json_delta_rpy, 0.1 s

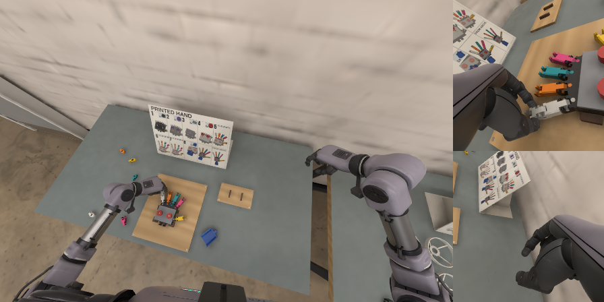R 420 -302 299, 0 0 -100, 71 70 0, 13, tips 15 27 124, 22 66 125, 5 44 74, -11 40 66, -27 38 59. L 299 357 27, 0 -2 -100, -55 84 -1, 6, tips 14 -31 124, 21 -59 126, 5 -45 63, -12 -43 56, -28 -40 51. Base. Camera 218 6 843, 39 4 -92, 11 -99 0

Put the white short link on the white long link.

{"left": {"grip": 0.08}}
